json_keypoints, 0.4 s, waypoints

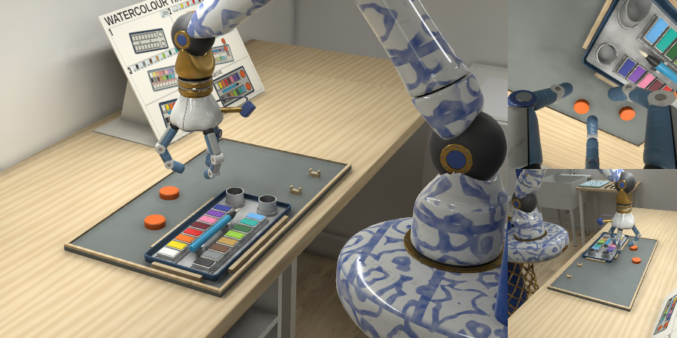R 533 -18 70, -1 -1 -100, -1 100 -1, 55, tips 0 -41 143, 29 16 134, -28 16 134. Base. Camera -178 1164 716, 41 -81 -42, -89 -45 0
{"arm": {"points": [533.8, -17.7, 190.2, 533.1, -55.9, 70.4, 532.4, 19.1, 70.0], "thumb": [0.0, -40.6, 143.1], "index": [28.7, 16.4, 134.4], "middle": [-28.4, 16.4, 134.4]}, "base": [0.0, 0.0, 0.000]}

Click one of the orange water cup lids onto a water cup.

{"arm": {"points": [575.9, -13.4, 187.9, 575.9, -48.3, 68.1, 575.3, 20.1, 67.7], "thumb": [0.0, -34.8, 136.6], "index": [27.3, 15.7, 132.1], "middle": [-27.0, 15.3, 132.5]}, "base": [-0.1, 0.0, 0.000]}
